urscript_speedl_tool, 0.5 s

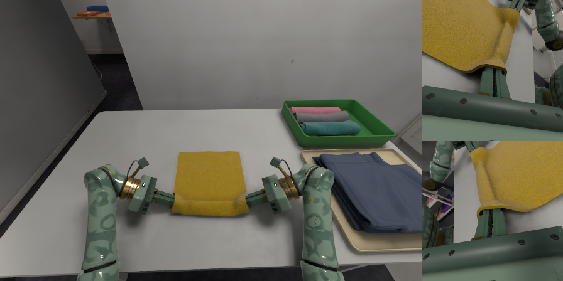R 102 493 226, -88 46 -10, 13 43 90, 5. L -111 496 228, 88 47 -7, 15 -42 -90, 4. Base. Head 0 45. Camera 523, 0 71 71, 100 0 0

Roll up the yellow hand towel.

speedl(in_tool([0.002, 0.003, -0.002, -0.01, 0.01, 0.01]), a=5) # right
rq_move(225) # right
speedl(in_tool([0.002, -0.003, -0.002, 0.00, 0.00, 0.00]), a=5) # left
rq_move(212) # left
set_base([0.000, 0.000, 0.000])
set_head([0.00, 0.00])
